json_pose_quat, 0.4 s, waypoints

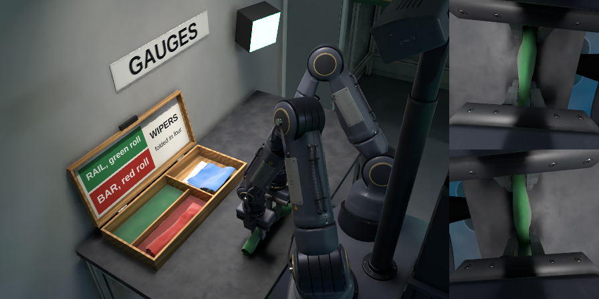R 336 -70 36, 0 12 -99, 100 0 0, 21. L 336 25 36, 0 -13 -99, -100 0 0, 20. Base. Camera -132 771 1068, 48 -62 -62, -82 -57 -7
{"right": {"position": [0.336, -0.070, 0.036], "rotation": [0.043, -0.706, -0.705, -0.043], "gripper": 0.021}, "left": {"position": [0.336, 0.025, 0.036], "rotation": [0.046, 0.705, -0.707, 0.043], "gripper": 0.020}, "base": [0.000, 0.000, 0.000]}

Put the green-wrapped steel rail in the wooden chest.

{"right": {"position": [0.392, -0.031, 0.108], "rotation": [0.043, -0.706, -0.705, -0.042], "gripper": 0.011}, "left": {"position": [0.393, 0.063, 0.108], "rotation": [0.045, 0.706, -0.706, 0.043], "gripper": 0.011}}
